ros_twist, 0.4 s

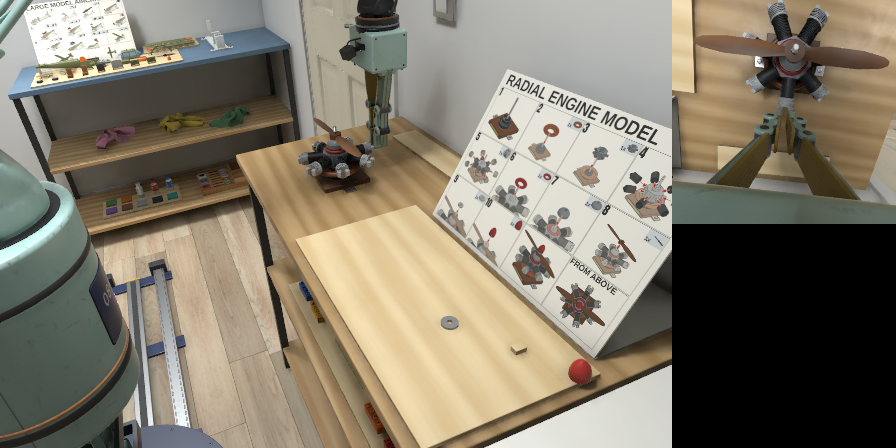R 750 262 879, -3 0 -100, 0 100 0, 9. Camera 292 -753 1353, 26 80 -53, 93 -36 -9

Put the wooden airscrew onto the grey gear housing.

twist: {linear: {x: 0.036, y: -0.018, z: 0.041}, angular: {x: 0.00, y: -0.01, z: -0.02}}
gripper: {position: 0.035}
